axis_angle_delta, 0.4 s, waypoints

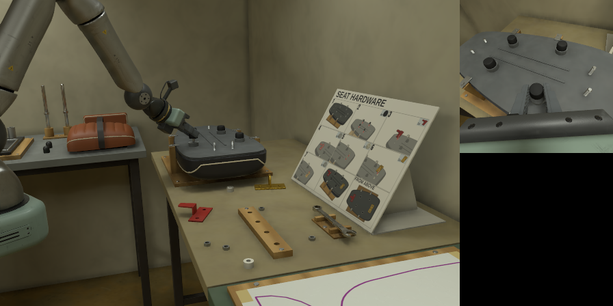R 630 -30 144, 80 -4 -60, -5 -100 0, 24. Base. Camera -273 -1050 418, 70 67 -25, 68 -73 -4

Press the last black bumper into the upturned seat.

position: 0.0 0.0 -0.8; gripper: 1.4
base: 0.0 0.0 0.0
